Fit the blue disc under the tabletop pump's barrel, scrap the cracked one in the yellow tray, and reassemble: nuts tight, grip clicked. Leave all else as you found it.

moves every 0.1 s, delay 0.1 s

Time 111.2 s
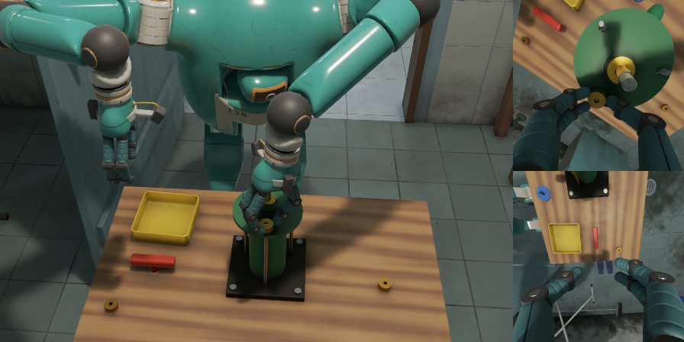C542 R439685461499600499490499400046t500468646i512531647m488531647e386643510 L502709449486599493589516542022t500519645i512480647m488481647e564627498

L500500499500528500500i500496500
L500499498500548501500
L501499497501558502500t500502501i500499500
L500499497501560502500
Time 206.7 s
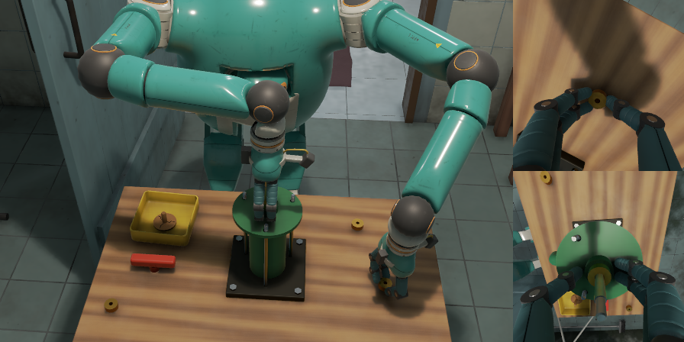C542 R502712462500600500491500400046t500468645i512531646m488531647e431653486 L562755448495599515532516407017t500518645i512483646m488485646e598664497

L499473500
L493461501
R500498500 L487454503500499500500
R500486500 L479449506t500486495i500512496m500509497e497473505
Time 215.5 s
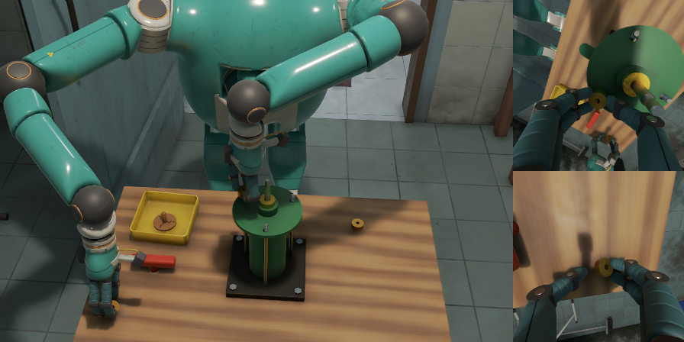C542 R424756440499599485492485401032t500475645i512525647m488524647e384673505 L491709469495599515533515407016t500518645i512484646m488486646e560637493

L499501500500511500500
R499500501t500499500 L499501500500529500500
R499500501 L498501501500546500500
L498501501501555500500e485509496
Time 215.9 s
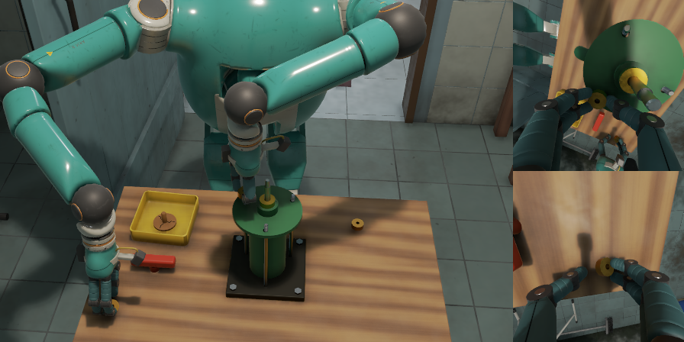C542 R424756440499599485492485401032t500475645i512525647m488524647e383673506 L491709469498599515513515402016t500517645i512483646m488485646e559638492

Re501496499 L498501501501558500500
L499501501500558500500
L499501502500558500500
R500501500 L499501502500558500500
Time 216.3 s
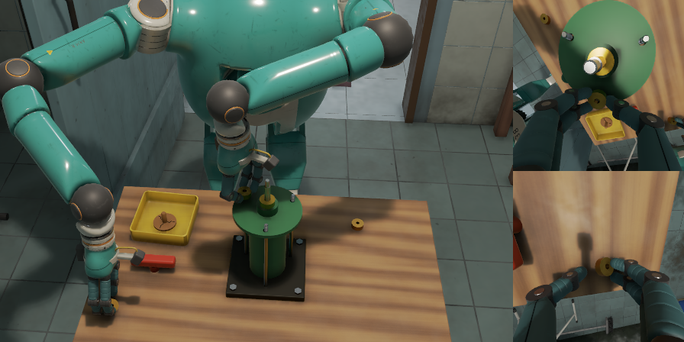C542 R423756441499599485492485402033t500475645i512525647m488524647e383672506 L491709469510599512437515424016t500517645i512483646m488485646e554642491

L500501502500557500500
L500501501500557500500e501502499
L501501501501557500500
L501501501500557500500
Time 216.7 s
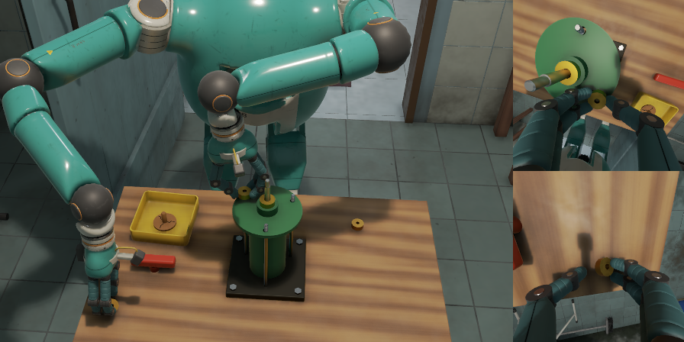C542 R423756441499599485492485401033t500475645i512525647m488524647e383672505 L491709470515599500401515497016t500517645i512483646m488485646e553643490

L502501500500557500500
L502501500500557500500e514503499
L502501499500557500500
L502501499500557500500
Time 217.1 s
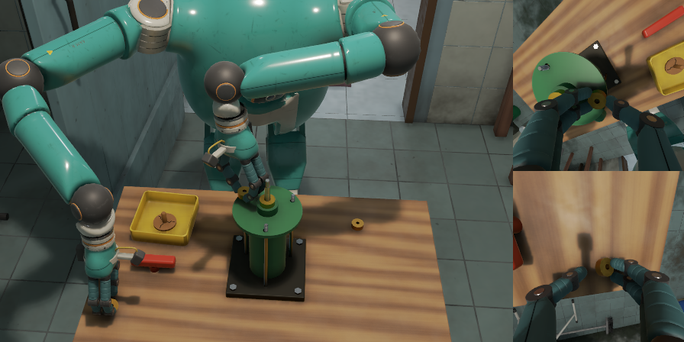C542 R423756441499599485492485401033t500475645i512525647m488524647e383672506 L491709470511599489432515571016t500517645i512483646m488485646e558645490

L502501499500557500500
L502501498500557500500e519507500
L502501498500557500500
L501501497500557500500
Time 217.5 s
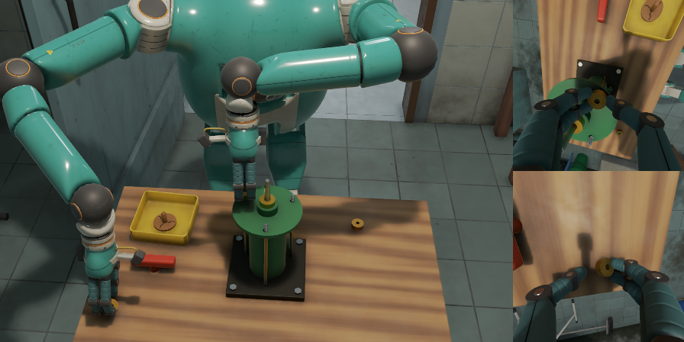C542 R423756441499599485492485401033t500475645i512525647m488524647e383672505 L492709470499599485508515598016t500517645i512483646m488485646e566648489

L501501497500556500500i500513495m500511496
L501501497500557501500
L500501497500553501500e507510499
L500501498500534500500
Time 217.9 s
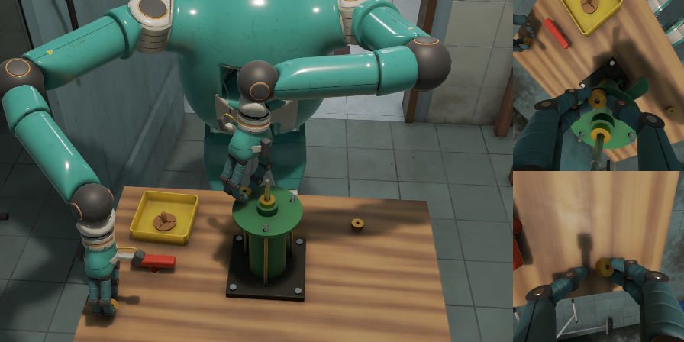C542 R423756441499599485492485401033t500475645i512525647m488524647e383672505 L492709470488599490579516560016t500517645i512483646m488485646e573654489

L499501498500513500500
hold
hold
L499501499
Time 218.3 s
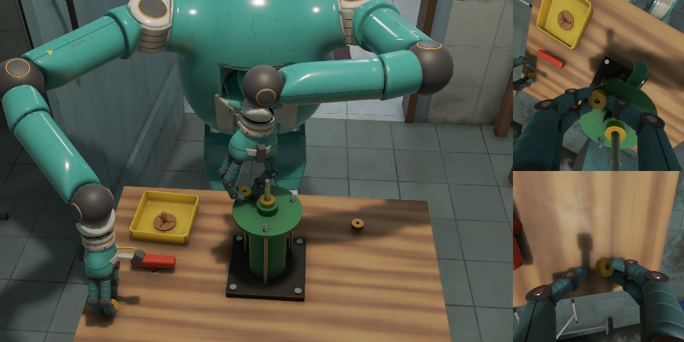C542 R423756441499599485492485401033t500475645i512525647m488524647e383672505 L492709470486599495593515533016t500517645i512483646m488486646e573655489

hold
hold
R500501500
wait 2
R500498500t500500501 L500500500t500492497i500507498m500505498
R500495501 L500499501t500500501i500501500m500501500
R500493503 L500498501500499500500t500502500i500499500m500499500
R500493505 L500498501500498500500t500503500i500498500m500498500
R498496505 L500499501500497500500t500503499i500497499m500497499
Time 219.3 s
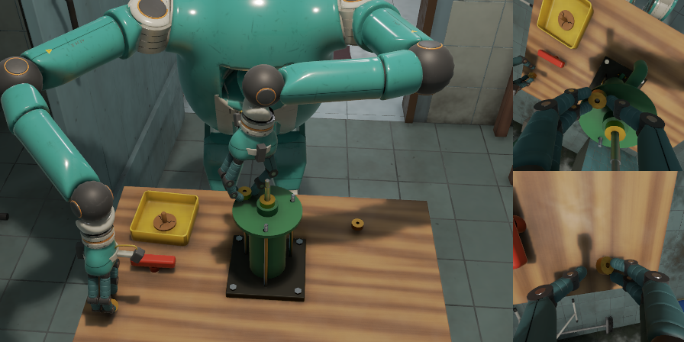C542 R423755441499599485492485401033t500475646i512525647m488524647e382671506 L492709470486599494593515534019t500519645i512482647m488484647e574654489

R496498506t500500499 L500499501500492500500t500504500i500495500m500493500
R495500507 L500499501500473500500i500496500m500493500
R496500507 L499499501500454501500
R497497505 L498499502499445501500t500502500m500498500
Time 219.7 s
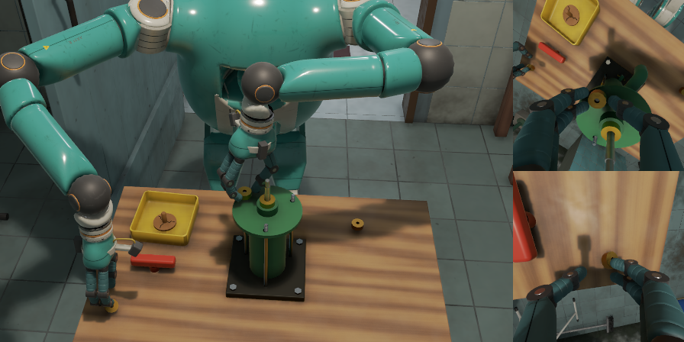C542 R422753444499599485492485402033t500475645i512525647m488524647e380670508 L492709470487599492585515551029t500523645i512478646m488478647e573653489

R497494503 L498499501498443501500e486483502
R499493501 L498498501498442501500
R501492499 L498498501498442500500
R503489494 L498498500497443500500
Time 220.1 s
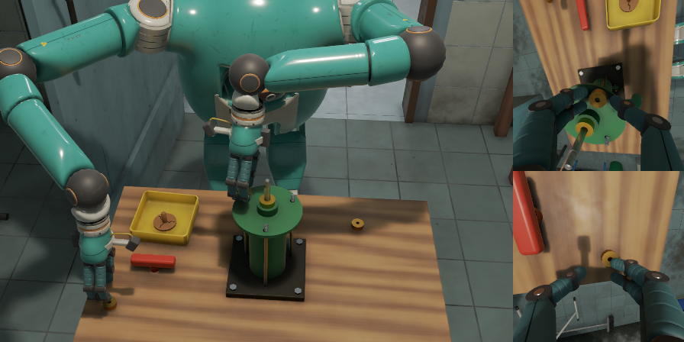C542 R421751445499599485492485402033t500475645i512525647m488524647e379668510 L492708471496598482520518596032t500525645i512477646m488476647e568647490

R505486489 L497498499497443499500e474488502
R506486488 L497498499498442499500
R505488489 L498499499499442499500
R503493493 L499500498499443500500
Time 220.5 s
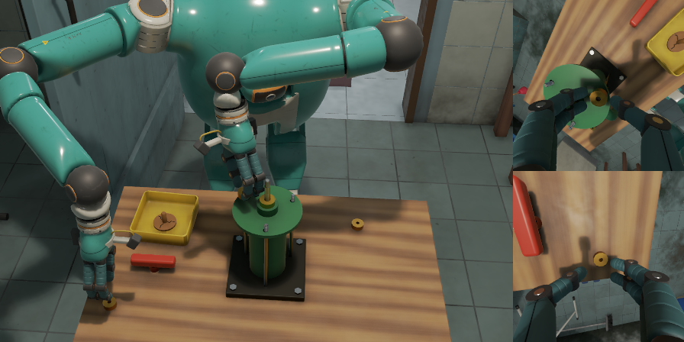C542 R423746442499599485492485401033t500475645i512525647m488524647e381667508 L491707470513598483442521578032t500525645i512477646m488476647e557643490

L499501497500443501500e484499501
R500500500 L500501497500443501500
L500502498500443502500
L501502498499443503500
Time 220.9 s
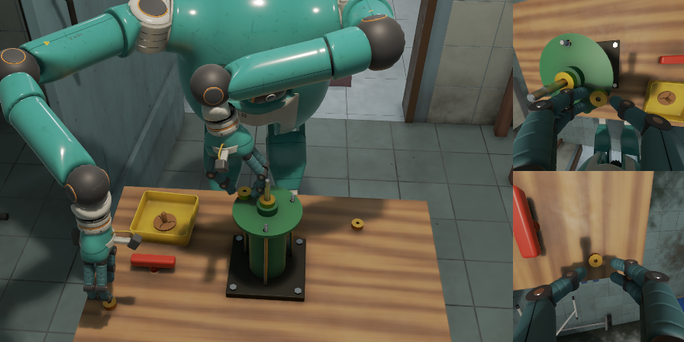C542 R424744440499599485492485401033t500475645i512525647m488524647e382667507 L491708470521598499403521509032t500525645i512477646m488476647e550643491

L502503498499443503500
R500500500 L502502498498442502500e510496501
L502502498499442501500
L502501499499443500500
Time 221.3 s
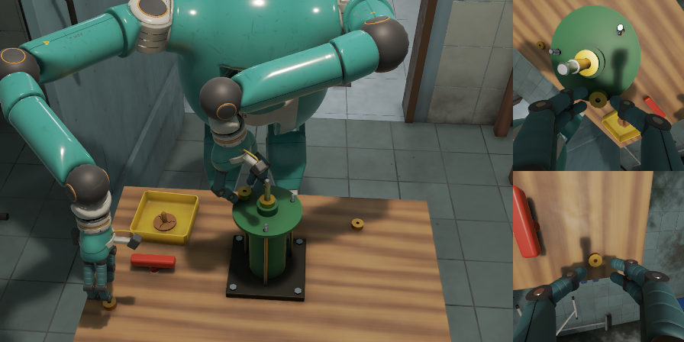C542 R424744440499599485492485402033t500475645i512525647m488524647e382667507 L491709469512599512429517432032t500525645i512477646m488476647e553643491

L502501499499443500500e513490504
L502500499499443500500
L502500500499447500500
L502500501500467500500
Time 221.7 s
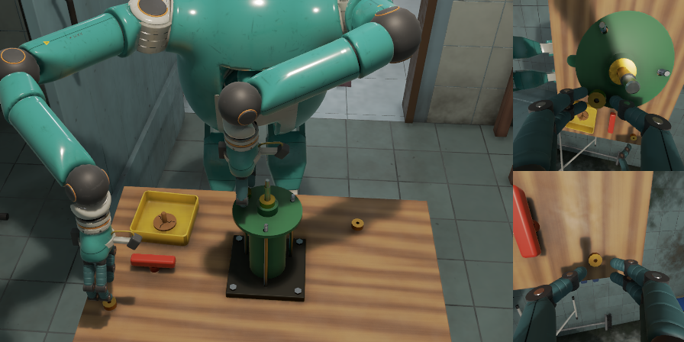C542 R423744440499599485492485402033t500475645i512525647m488524647e382667507 L491709469499599516504516401032t500525645i512477646m488476647e558639492

L501499500500487500500
L500500500
hold
hold
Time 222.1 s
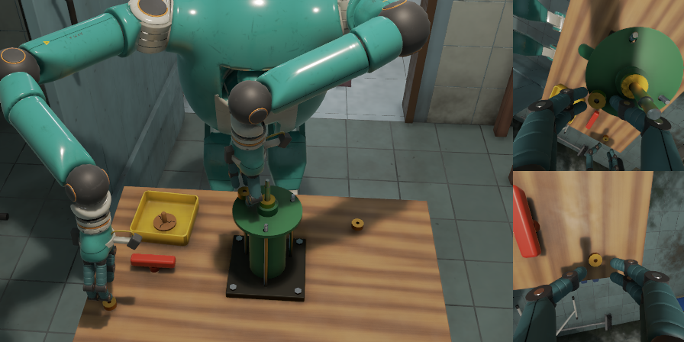C542 R423744440499599485492485402033t500475645i512525647m488524647e382667507 L492709469495599514533515407032t500525645i512477646m488476647e561637493

hold
L500501500
hold
L500501500
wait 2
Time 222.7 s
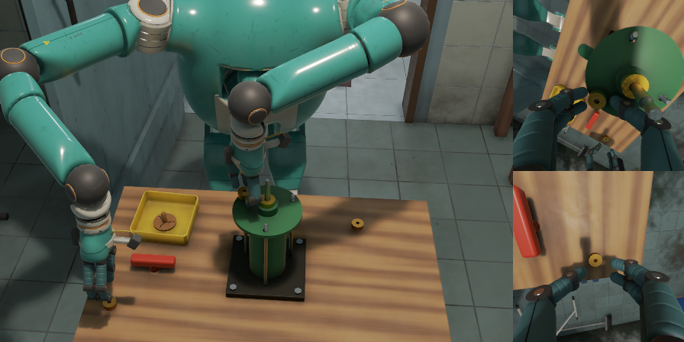C542 R423744440499599485492485402033t500475645i512525647m488524647e382667507 L492709469495599514533515407032t500525645i512477646m488476647e561637493

R500509500 Lt500497500i500503500m500504500
R500518500 L500501500500501500500t500496500i500504500m500505500
R499523500 L500502500i500504500m500505500
R499521499499500500500 L500501500500501500500t500496500i500504500m500505500
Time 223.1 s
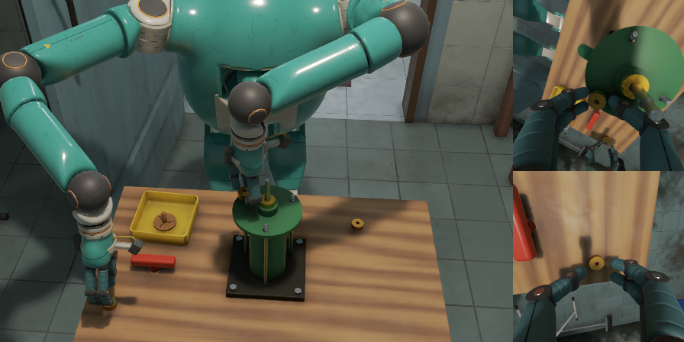C542 R424749440499599485492485401033t500475645i512525647m488524647e382669506 L492709469495599514532515406026t500522645i512479646m488479647e561637493

R500518500 L500501500500503500500t500496500i500504500m500504500
R501514500 L500501500500508500500t500499500i500501500m500501500
R500508500 L499501499500526500500t500493497i500506498m500507497
L498501500500546500500t500483492i500513495m500515494
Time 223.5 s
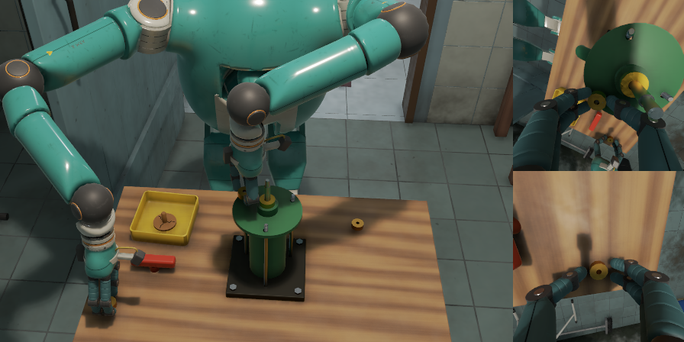C542 R423756440499599484492484402033t500475645i512525647m488524647e383672505 L492710469496599515522515404020t500519645i512482646m488482647e560638493

L498501500500556500500t500481491i500515494m500516493
L498500501500557500500t500480491i500515494m500517493e485506497
Rt500500501 L498500501500557500500t500479490i500516493m500518493
L498500502500557500500i500515494m500517494
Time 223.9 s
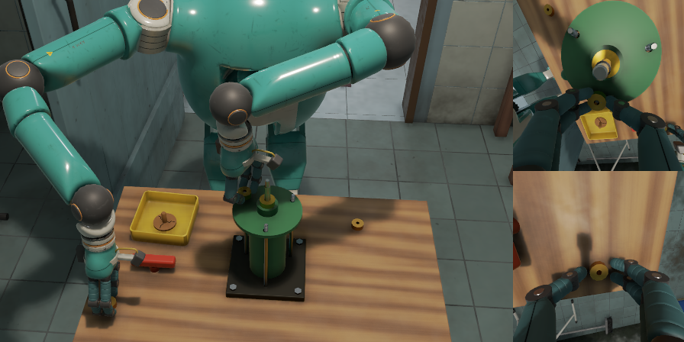C542 R423756440499599484492484402033t500475645i512525647m488524647e383673505 L491710469507599514455515412016t500517644i512485645m488484646e555642491

L499500502501557500500t500482492i500513495m500515494
L499500502501557500500
L500500503500557500500t500480490i500515494m500517493e503500500
L500500503500558500500t500481492i500514495m500515494
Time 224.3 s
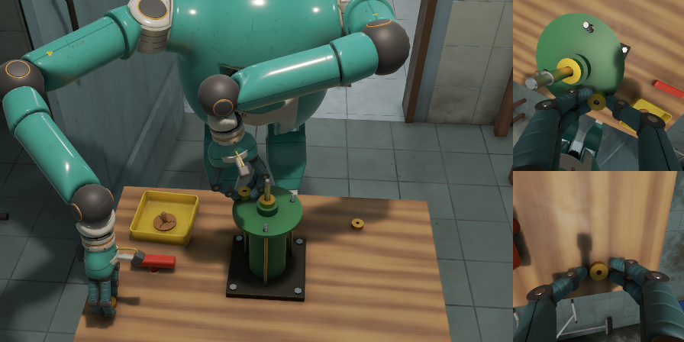C542 R423756440499599484492484402033t500475646i512525647m488524647e383672505 L491710470515599502402515485015t500517644i512485645m488484646e553644490

L500500503500558500500t500479490i500516494m500517493
L501500503500557500500t500476488i500518492m500520491
L502500502501557500500t500476487i500520491m500521491e516501500
L502500502501557500500i500519491m500520491
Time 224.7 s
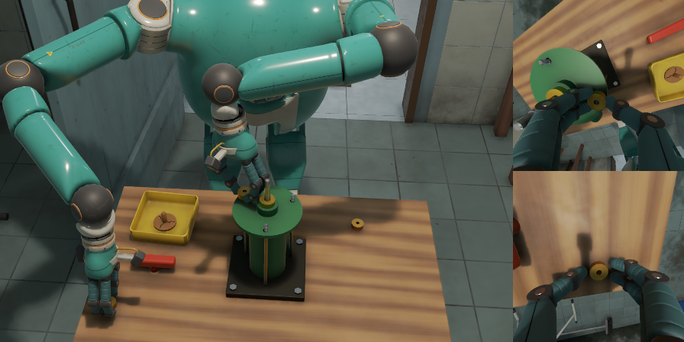C542 R423756440499599485492484402033t500475646i512525647m488524647e383673505 L491710470512599490424516563015t500516644i512484645m488484646e556645490

L502500501500557500500t500477488i500519492
Rt500499500 L503500501500557500500
L503499500500558500500
L503500500501558500500
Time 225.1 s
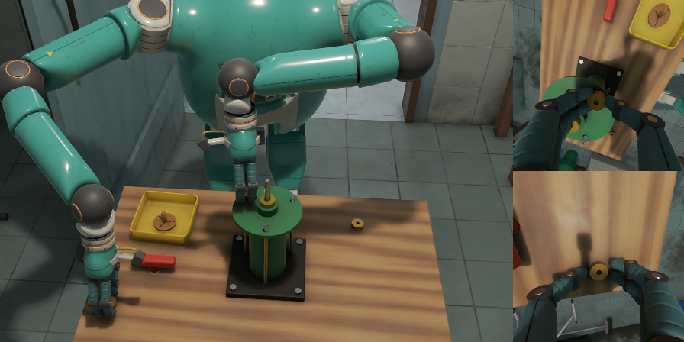C542 R423756440499599484492484402033t500475646i512525647m488524647e383673505 L491710471500599484497516599015t500516643i512485645m488484646e564647489

L502500499501557500500e517510500
L502500499500557500500
L502500499500557500500
L502500498500554500500
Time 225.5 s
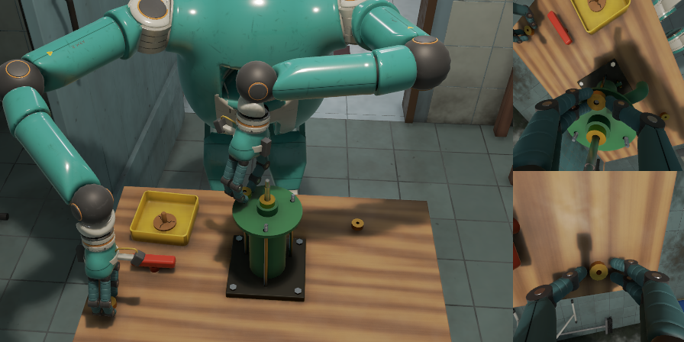C542 R423756440499599484492484402033t500475645i512525647m488524647e383672505 L492710470489599489572516568015t500516643i512485645m488484646e572652489

L501500499500534500500
L500500500500513500500
L500500500t500479490i500517492m500519492
Lt500485494i500512495m500514495
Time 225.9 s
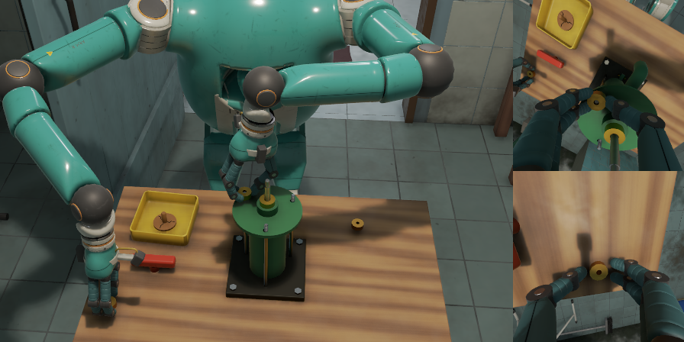C542 R423756440499599484492484402033t500475645i512525647m488524647e383672505 L492710470485599495593516533015t500516643i512485645m488484646e574656489

Rt500504500i500495500m500495500 Lt500489495i500509496m500511496
R500502500t500505500 L500499500t500496499i500503499m500504499
Rt500505500i500495500m500495500 L500498500500499500500t500501500i500499500m500499500
R500502500t500505500i500495500m500495500 Lt500501500i500498500m500498500
Rt500501500i500499500m500499500 L500498500500499500500t500502500i500497500m500497500
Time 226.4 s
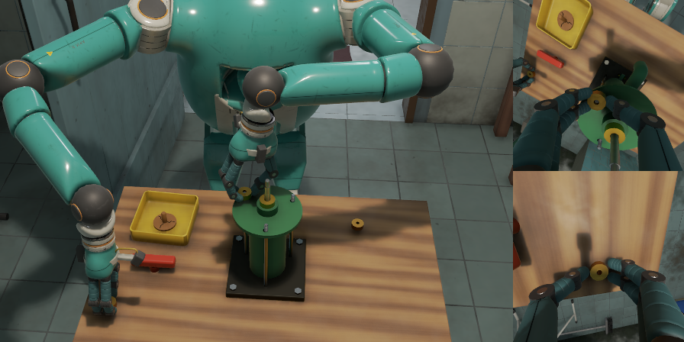C542 R423756440499599484492484402024t500479645i512520647m488520647e383673505 L492710470486599495593515534018t500518644i512483646m488482646e574656489

Rt500510496i500492497m500491497 L500498500500497500500t500503500e500494501
Rt500522490i500483493m500482493 L500499500500492500500i500498500
Rt500530484i500477489m500475488 L500499500499473500500t500500499
Rt500527486i500479491m500477490 L499499501499454501500
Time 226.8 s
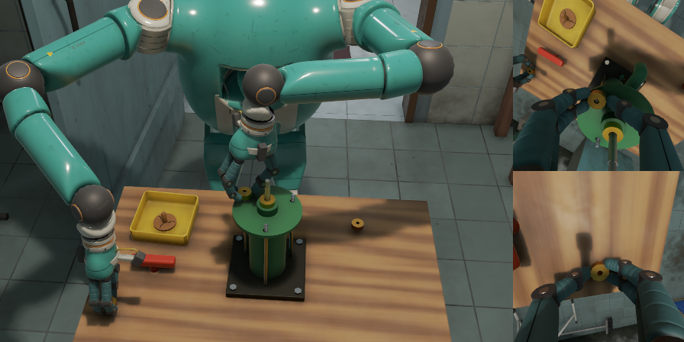C542 R423757440499599485492485402017t500482644i512516646m488518646e383673505 L492709470486599494591515537023t500520644i512480646m488480646e574654489

Rt500526487 L498499502499444501500
Rt500525488i500480492m500478491 L498499502499441501500t500501501i500499500m500498500e484485501
Rt500524488i500481492m500479491 L497498501498439501500t500502501i500498500
Rt500523488 L498498500497439500500t500503501m500498500
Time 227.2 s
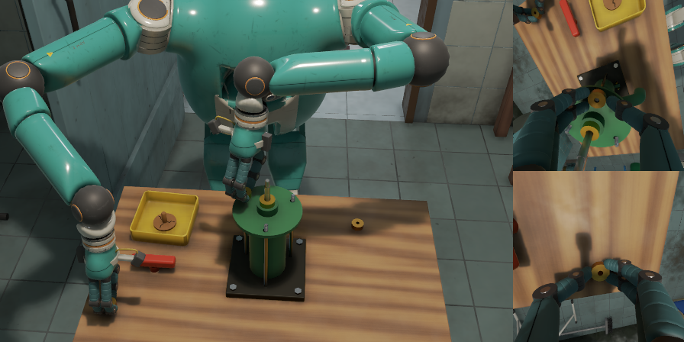C542 R423757440499599484492484402015t500484644i512515645m488516646e383673505 L492709471493599484539517591024t500520644i512479646m488479646e570649490

Rt500522489i500482493m500480492 L498499500497440499500t500503501i500498500m500498500e473488501
Rt500522490i500483493 L497497500497439499500t500503501
Rt500521490m500481492 L497498499498439499500i500499501
L498499498499439500500e475494502
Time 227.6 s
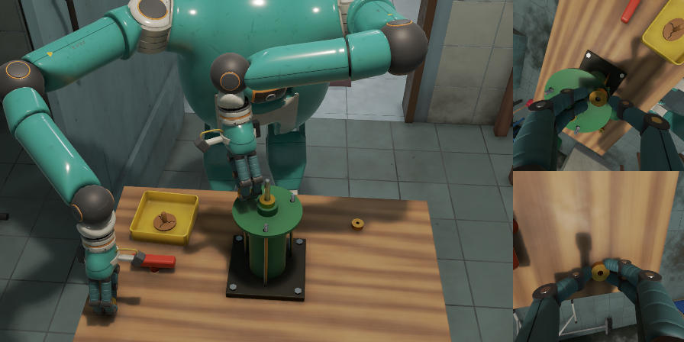C542 R423757440499599484492484402015t500484644i512515645m488517646e383673505 L491708471510598482454521586030t500523645i512477646m488477646e559644490

L499501498499440500500
L499501497500440501500
L500502497500440502500
Rt500520491i500484494m500482493 L501503497499439503500
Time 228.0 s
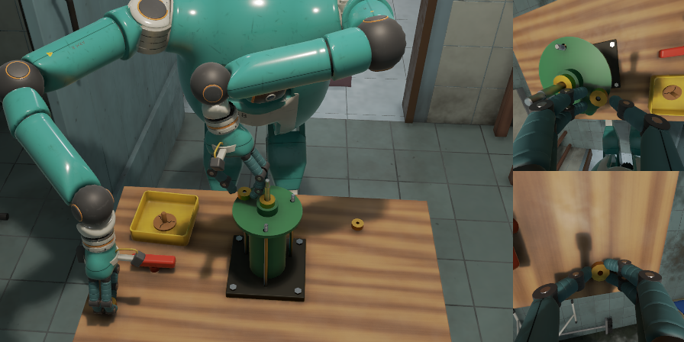C542 R423757440499599484492484402015t500484644i512515645m488517646e383673505 L491708470521598496404521518031t500524645i512476647m488477646e551643491

L502503498499440503500e507499500
L502503498498443503500
L501501499498462502500
Rt500519491 L501501500499485501500
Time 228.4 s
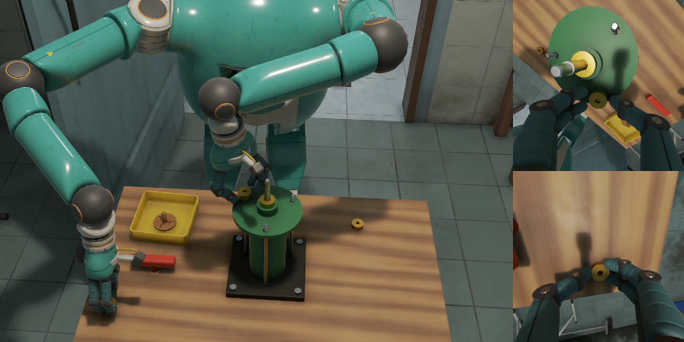C542 R423757440499599484492484402015t500484644i512515646m488516646e383673505 L491709469513599510424517438031t500524645i512476647m488476646e552643490

Ri500485494m500483493
L500500500500500500500
R500499500 Lt500497500i500504500m500503500
R500488500 L500501500t500496500i500506500m500505500
R500474500500499500500 L499501500500501500500t500496500
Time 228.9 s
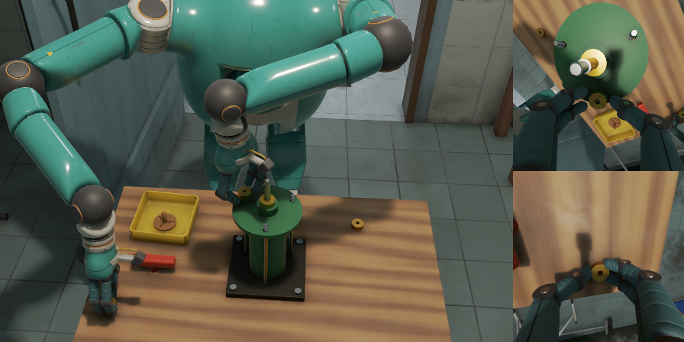C542 R423757440499599484492484402015t500484644i512515646m488516646e383673505 L491709469511599511433516428030t500524645i512477647m488477646e554643490

R502460503500497500500 L499501500t500496500i500505499m500505500
R506452508500495500500e495476507 L500501500500501500500m500502499
R510446513500491500500e494473510 L500501500500503500500t500485494i500512495m500511496
R514443518501488500500e495475511 L500501500500507500500t500474487i500522491m500521491
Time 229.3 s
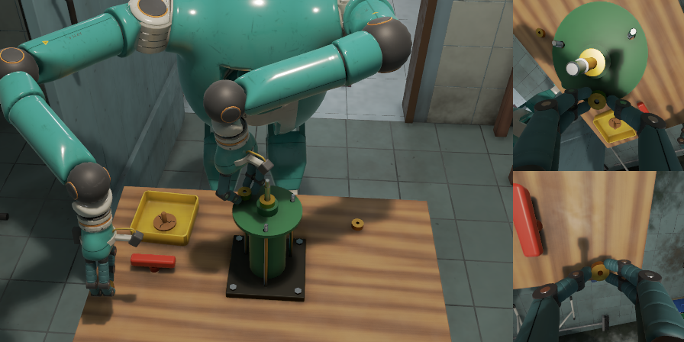C542 R425741441500599484496484401015t500484644i512515646m488516646e381665508 L491710469511599511432516428021t500520645i512482647m488481647e554644490

R516441520501486500500e496477510 L499501501500526500500t500471484i500524489m500523490
R516442522501486501500e497478510 L499501502500547500500t500473486i500523490m500523490
R515442521500486500500 L499500503500557500500t500474487i500521491m500522491
R515444521501486500500 L500500503500560500500t500475487e504500500
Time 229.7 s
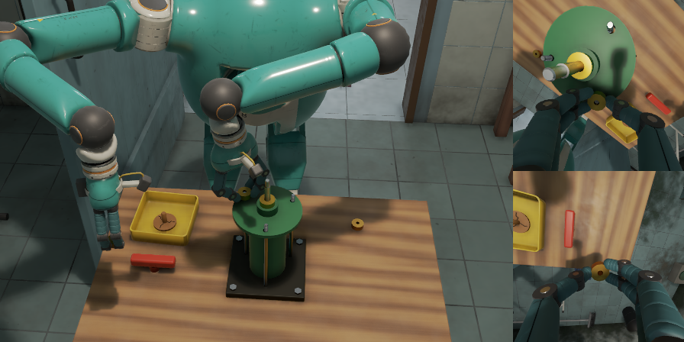C542 R431716449502599484515484402015t500484644i512515646m488516646e379655513 L491710469514599506410515458016t500517644i512485646m488483646e553644490

R515447518500487500500 L500500503501560500500i500520491
R513453516500489500500 L501500503501560500500t500476488m500521492
R510463514500491500500 L502500503500560500500
R508471511500493500500 L502500503500561500500
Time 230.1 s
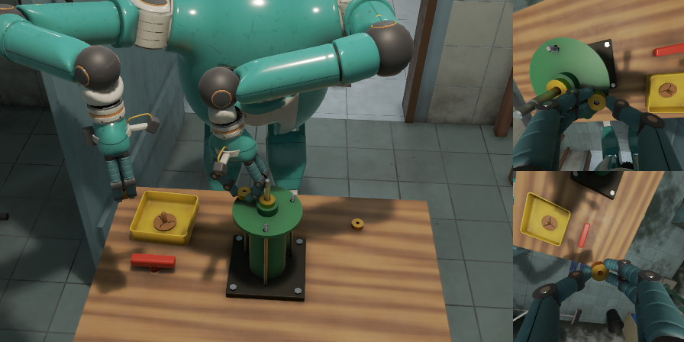C542 R437696457505599484531484406015t500484644i512515646m488516646e379648515 L491710470515599495407515532016t500517644i512485646m488483646e555645490

R505483506501496500500 L503500502500561500500e520503500
L503500502501561500500t500477489i500519492
L503500501500560500500
L504500500500560500500
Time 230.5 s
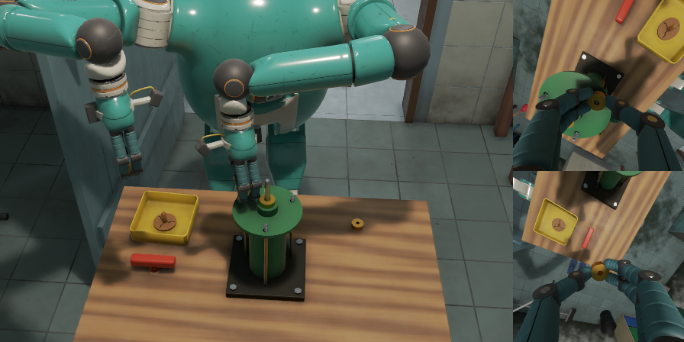C542 R439686460506599486539484409015t500484644i512515646m488516646e380646515 L491710470504599485477516596016t500517644i512485646m488483646e563647489

L504500500500560500500m500520492e520511500
L503501499500560500500t500478490i500518493e517511500
L503501498501560500500
L503500498501557500500
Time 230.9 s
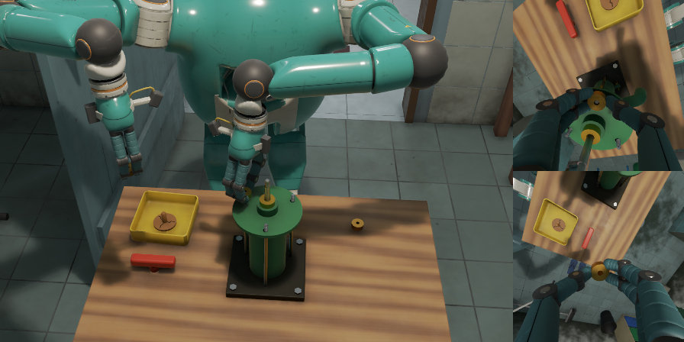C542 R439686460506599486539485409015t500484644i512515646m488516646e380645515 L492710471490599487560516578016t500517644i512485646m488483646e571652489

L502501498500539500500
hold
Lt500479490i500517493m500518492
L501501499500500500500
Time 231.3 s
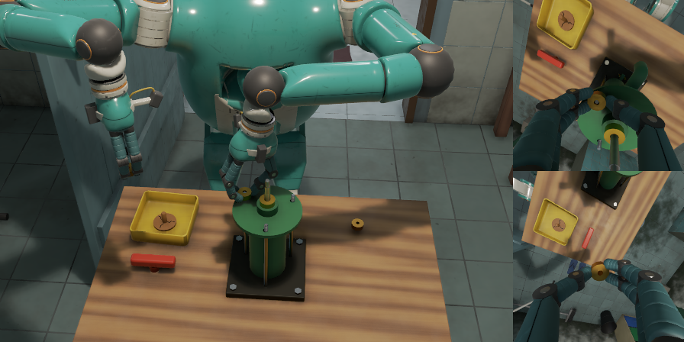C542 R439686460506599486539485409015t500484644i512515646m488516646e380645515 L492710470485599495593516534016t500517644i512485646m488483646e574656489

hold
hold
L501500499t500482492i500515494m500516494
L501499499500499499500t500492497i500506498m500507498
L501498499t500501500i500499500m500499500
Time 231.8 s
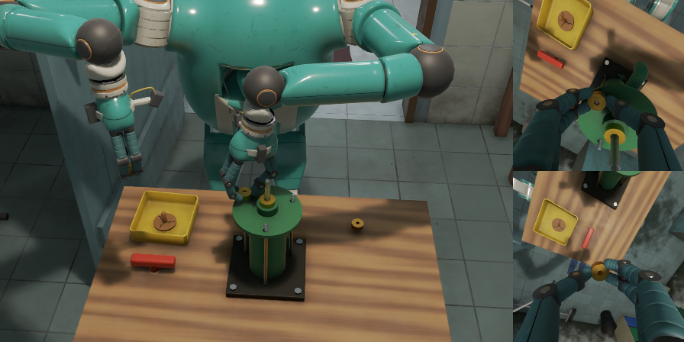C542 R439686460506599486539485409015t500484644i512515646m488516646e380645515 L492710470485599495593516533017t500517644i512485646m488483646e574656489

L501498499500498500500t500502500i500498500m500498500
L500498500500496500500t500503500i500497500m500497500
L500499500500491500500t500503500i500497500m500497500
L499499501500473500500e498491501
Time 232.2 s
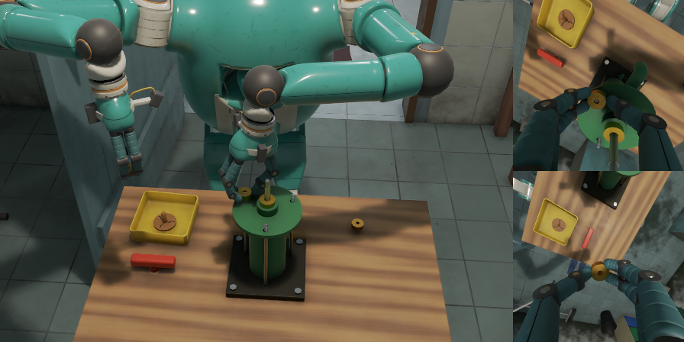C542 R439686460506599486539485409015t500484644i512515646m488516646e380645515 L492710470486599494592515536022t500520645i512481647m488480646e574656489

L499499502499454501500i500498500
L498498502499444501500t500502500i500497500m500499500
L498499502499441501500m500499500e484485501
L498499501498439500500t500502501i500498500
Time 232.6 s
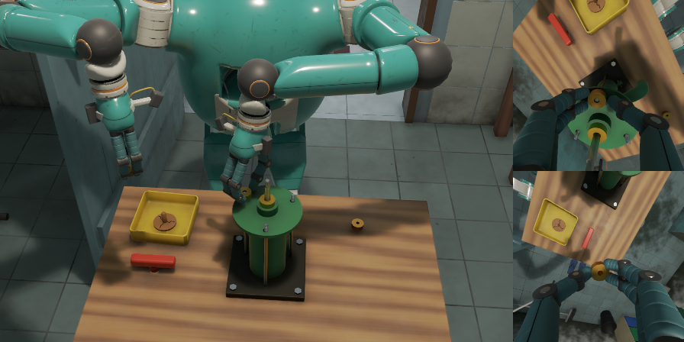C542 R439686460506599486539485409015t500484644i512515646m488516646e381645515 L492709470489599488566516573027t500522645i512479647m488478646e572652489

L497498500497439500500m500499500
L497497500497440500500i500499500
L497497500497440499500t500501500e473488502
L498498499498439499500
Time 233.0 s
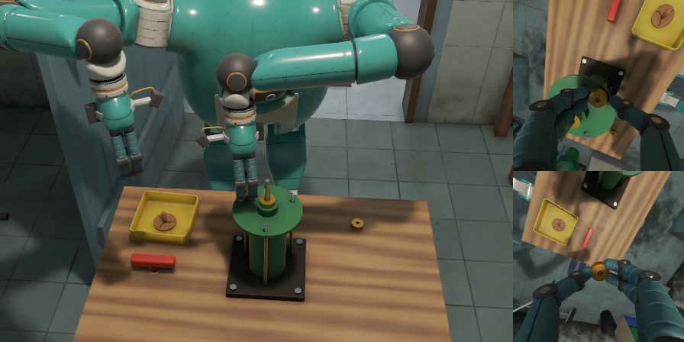C542 R439686460506599486539485409015t500484644i512515646m488516646e381646515 L491708471505598481474520595031t500524646i512477647m488477647e562646490

L498499498499439499500
L499501497500439500500e481499501
L499502497500440501500
L500502497499440502500
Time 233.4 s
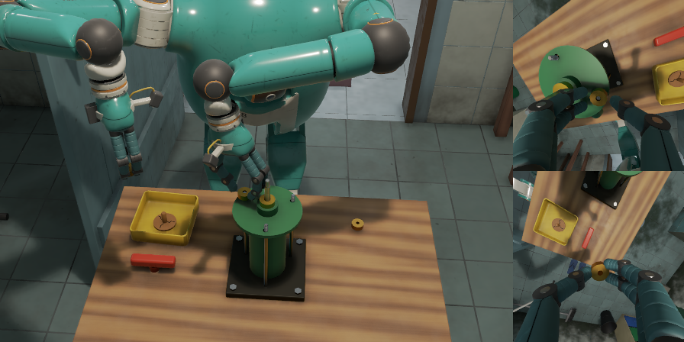C542 R439686460506599486539485409015t500484644i512515646m488516646e381646515 L491708470520598492410522539032t500525645i512476647m488476647e552644490

L501502498499440502500
Rt500518492 L502503498499439503500e505498500
L502503498498442504500
L501502498498462503500
